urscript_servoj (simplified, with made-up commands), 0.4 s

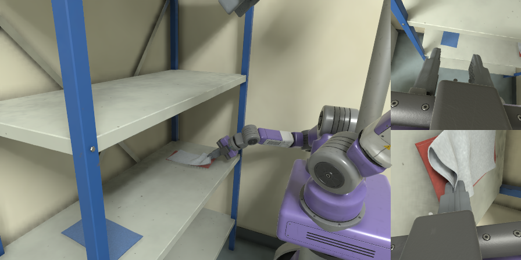R joints 83 101 80 124 -155 61 -45, 522 -263 651, 79 3 -61, 61 2 80, 3. L joints -25 -35 -7 84 -29 86 -4, 247 362 1233, 74 -2 -67, -3 -100 0, 43. Torso joints 36. Camera 96 833 1179, 40 -86 -32, -90 -43 2
right: servoj([1.4511, 1.7636, 1.3932, 2.1704, -2.7039, 1.0672, -0.7843])
right: rq_move(248)
left: servoj([-0.4396, -0.6189, -0.1272, 1.4583, -0.5089, 1.4983, -0.0651])
left: rq_move(138)
set_torso([0.036])

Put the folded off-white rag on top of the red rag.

right: servoj([1.4766, 1.7608, 1.3825, 2.2020, -2.7103, 1.0724, -0.7783])
right: rq_move(255)
